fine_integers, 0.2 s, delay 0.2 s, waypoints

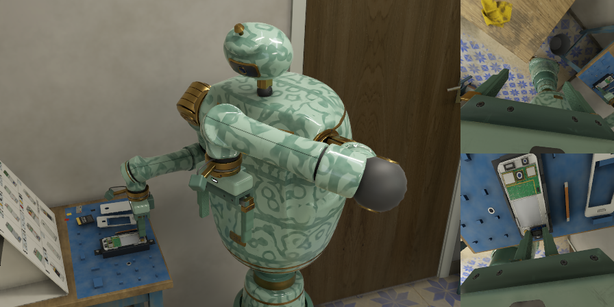R 188 -389 51, 0 0 -100, -43 -90 0, 22. L 368 184 436, 0 0 -100, 0 -100 0, 110. Base. Camera 1017 880 1074, -62 -64 -45, -72 69 -1
18821,-38856,5148,30626,-6993,-46,2162,36770,18385,43609,31390,15,-68,11000,0,0,0

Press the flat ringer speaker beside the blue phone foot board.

18881,-38880,4886,30637,-6988,-26,1884,36827,18424,43568,31398,21,-24,11000,-13,34,-1
